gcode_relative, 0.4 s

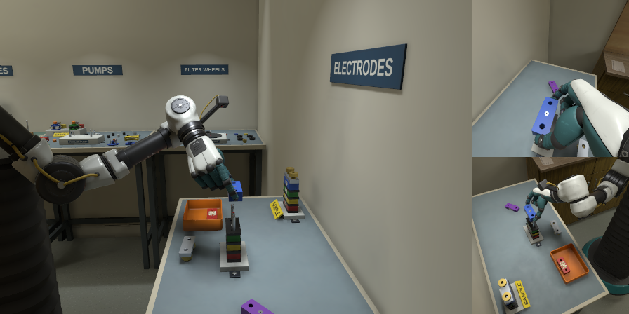R 533 -387 172, 48 -23 -85, -43 -90 0, 46, tips 15 4 124, 15 86 125, 6 45 63, -10 43 56, -22 41 51. Base. Camera 196 -998 432, 48 84 -26, 87 -49 0

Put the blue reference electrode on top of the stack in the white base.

G91 G1 X-4.6 Y-3.2 Z-14.8 A0.2 B0.0 C-0.9 S30.7
